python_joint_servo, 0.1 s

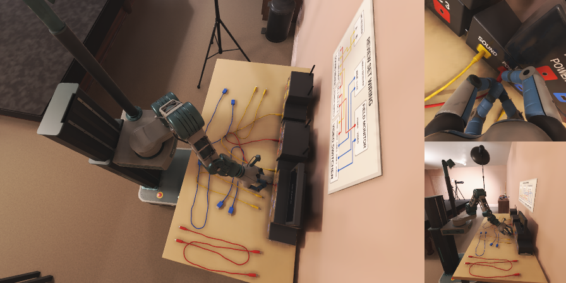R joints -41 86 41 120 -29 -18 51, 627 -118 31, 72 -8 -69, -11 -99 0, 1, tips 0 -9 157, 31 0 157, 0 11 156, 8 0 142. Torso joints 574. Base. Camera 506 -336 1064, -13 36 -92, 99 11 -10
arm.servo_j([-0.709, 1.503, 0.711, 2.095, -0.503, -0.311, 0.896])
arm.gripper.move(0.001)
arm.move_thumb(0.000, -0.009, 0.157)
arm.move_index(0.031, 0.000, 0.157)
arm.move_middle(0.000, 0.011, 0.156)
arm.move_ring(0.008, 0.000, 0.142)
torso.move(0.574)
base.move(0.000, 0.000, 0.000)

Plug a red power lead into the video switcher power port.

arm.servo_j([-0.707, 1.495, 0.710, 2.088, -0.497, -0.308, 0.906])
arm.gripper.move(0.000)
arm.move_thumb(0.000, 0.004, 0.149)
arm.move_index(0.031, 0.000, 0.158)
arm.move_middle(0.000, -0.001, 0.150)
arm.move_ring(0.008, 0.000, 0.143)
